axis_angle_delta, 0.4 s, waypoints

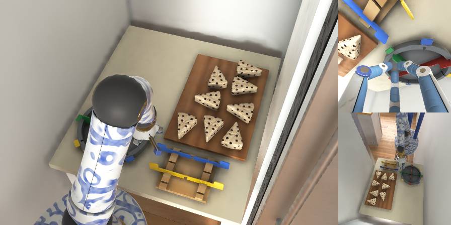R 441 17 105, 33 17 -93, -28 96 7, 13, tips 0 -15 146, 12 7 146, -12 8 147. Base. Camera -169 -293 1167, 54 20 -82, 30 -95 -3

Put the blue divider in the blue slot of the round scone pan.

position: -0.3 -10.1 -0.7; rotation: 0.23 0.38 -0.90 36.5; gripper: 1.2; thumb: 0.0 0.0 0.0; index: 0.0 0.0 0.0; middle: 0.0 0.0 0.0
base: 0.0 0.0 0.0
